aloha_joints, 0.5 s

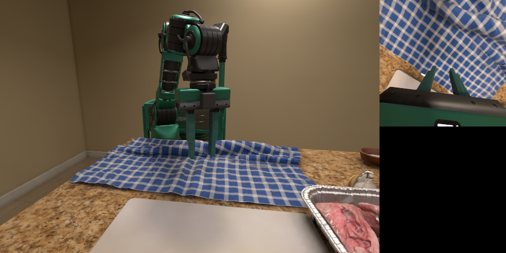R joints -30 33 -12 70 -26 75 16, 873 241 993, 0 0 -100, -49 87 0, 44. Camera 1426 323 1207, -95 -20 -25, -20 98 0
[-0.526, 0.583, -0.211, 1.216, -0.453, 1.317, 0.279, 0.35]

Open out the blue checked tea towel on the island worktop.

[-0.800, 0.382, -0.635, 1.632, -0.529, 1.134, -0.135, 0.35]
